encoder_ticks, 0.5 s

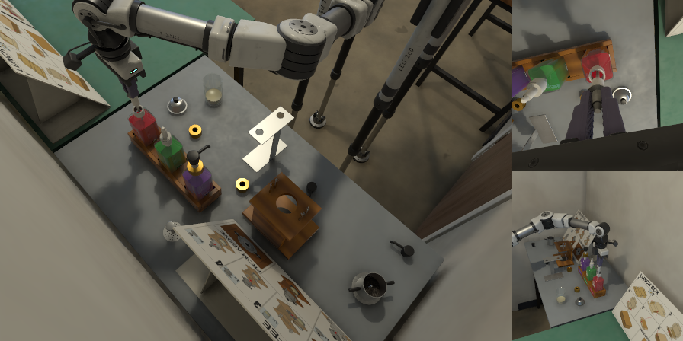R joints -16 107 90 73 74 95 123, 799 -222 233, 0 1 -100, -1 -100 -1, 12. Torso joints 630. Base. Camera 1008 329 899, -36 -27 -89, -69 72 6
1866,3268,3074,2883,2889,3132,3443,12,630,0,0,2048

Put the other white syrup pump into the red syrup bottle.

1854,3232,3112,2923,2912,3071,3427,0,630,0,0,2048
